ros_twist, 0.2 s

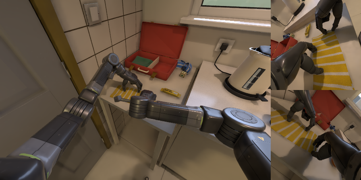R 522 68 860, 27 -3 -96, 95 -12 27, 19, tips 15 30 124, 23 64 125, 6 64 126, -10 40 66, -21 39 59. L 618 170 855, 0 -1 -100, -15 99 -2, 75, tips 15 -2 124, 23 -92 125, 6 -92 125, -9 -40 66, -22 -39 60. Base. Head 13 38. Camera 121 21 1336, 71 18 -68, 23 -97 -2

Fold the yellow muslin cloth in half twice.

right_twist: {linear: {x: 0.008, y: 0.002, z: -0.004}, angular: {x: 0.00, y: 0.00, z: 0.00}}
right_gripper: {position: 0.021}
right_thumb: {thumb_x: 0.000, thumb_y: 0.000, thumb_z: 0.000}
right_index: {index_x: 0.000, index_y: 0.000, index_z: 0.000}
right_middle: {middle_x: 0.000, middle_y: 0.000, middle_z: 0.000}
right_ring: {ring_x: 0.000, ring_y: 0.000, ring_z: 0.000}
right_little: {little_x: 0.000, little_y: 0.000, little_z: 0.000}
left_twist: {linear: {x: 0.000, y: 0.000, z: 0.000}, angular: {x: 0.00, y: 0.00, z: 0.00}}
left_gripper: {position: 0.074}
left_thumb: {thumb_x: 0.000, thumb_y: 0.000, thumb_z: 0.000}
left_index: {index_x: 0.000, index_y: 0.000, index_z: 0.000}
left_middle: {middle_x: 0.000, middle_y: 0.000, middle_z: 0.000}
left_ring: {ring_x: 0.000, ring_y: 0.000, ring_z: 0.000}
left_little: {little_x: 0.000, little_y: 0.000, little_z: 0.000}
cmd_vel: {linear: {x: 0.000, y: 0.000}, angular: {z: 0.00}}
head: {pan: 0.00, tilt: 0.00}
